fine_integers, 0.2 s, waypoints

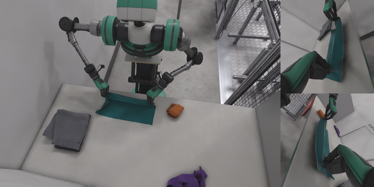R 340 -235 921, 34 1 -94, 38 91 15, 0, tips 14 40 124, 21 50 126, 4 50 125, -13 47 122, -28 49 109. L 350 119 923, 33 1 -94, -50 85 -17, 0, tips 14 -45 123, 22 -51 126, 2 -50 127, -13 -47 122, -28 -49 110. Base. Camera 855 219 1950, -47 -16 -87, -20 98 -8
33980,-23539,92147,5886,27359,1226,0,1365,3985,12423,2147,5007,12559,442,4995,12507,-1263,4704,12203,-2794,4864,10931,35015,11948,92304,-7778,27059,-1196,0,1418,-4468,12335,2187,-5109,12592,247,-4963,12676,-1295,-4717,12200,-2785,-4923,10963,0,0,0

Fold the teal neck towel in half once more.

33989,-23540,92168,5869,27359,1216,0,2040,7729,10322,1831,2606,11325,450,3978,11882,-1259,4780,12197,-2786,4860,10932,35022,11955,92322,-7773,27059,-1191,0,2037,-7897,10219,1842,-2859,11474,522,-3625,11899,-1294,-4805,12197,-2778,-4919,10963,36,54,-5
